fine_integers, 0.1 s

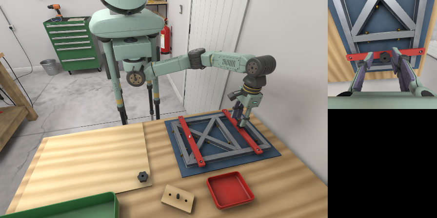R 690 385 955, 0 0 -100, -99 17 0, 46. Base. Camera 1090 -78 1428, -75 21 -63, 28 96 -2
68957,38486,95454,-20283,23968,10,4629,0,0,0

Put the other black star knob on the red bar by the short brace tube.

70266,32401,96564,-22612,21779,19,4629,5,3,0
